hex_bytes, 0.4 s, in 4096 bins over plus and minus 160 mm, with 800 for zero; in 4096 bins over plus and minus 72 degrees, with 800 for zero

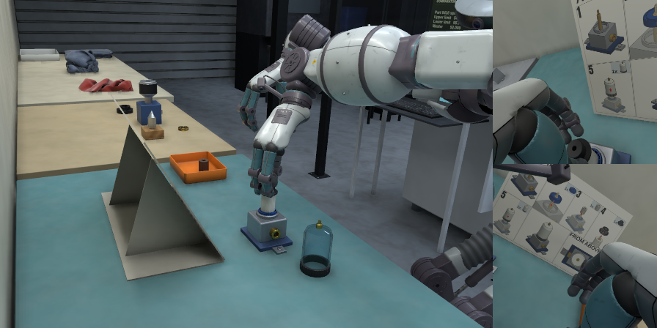R 62 298 1144, -1 100 0, -95 -1 -32, 47, tips 22 25 153, 34 92 155, 9 91 155. L 61 360 878, -2 100 3, 41 -2 91, 31, tips 22 -32 153, 34 -84 154, 9 -84 155. Camera 1293, 1 34 94, 100 -4 0

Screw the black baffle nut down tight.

7FE7FF8008008008009A28008008008008008008008008007FC7F67FE8027FB340BF97FF7EC80080080D800800819800
